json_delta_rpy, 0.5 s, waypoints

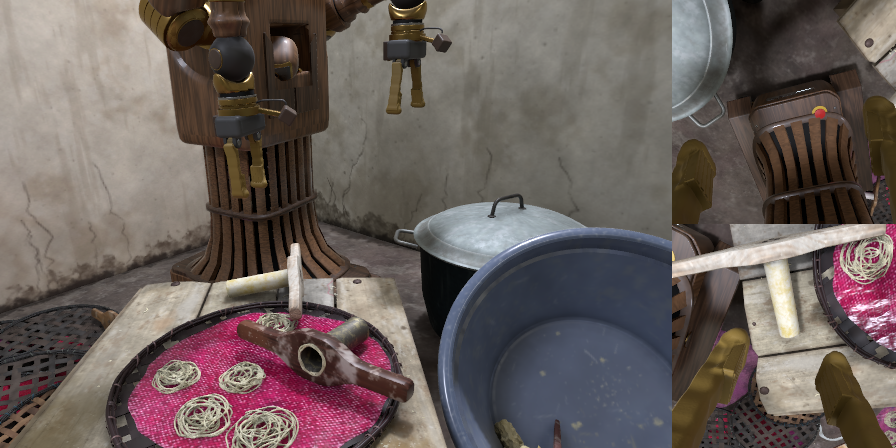R 274 -330 219, 3 2 -100, 19 -98 -1, 48. L 430 -23 326, 0 0 -100, 0 -100 0, 100. Camera 850 -940 435, -51 79 -34, 84 54 -4

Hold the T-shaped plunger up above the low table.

{"right": {"position": {"x": 11.2, "y": 11.6, "z": -140.6}, "rotation": {"roll": 0.1, "pitch": -5.7, "yaw": 25.6}}, "left": {"position": {"x": 0.0, "y": 0.1, "z": 0.0}}}
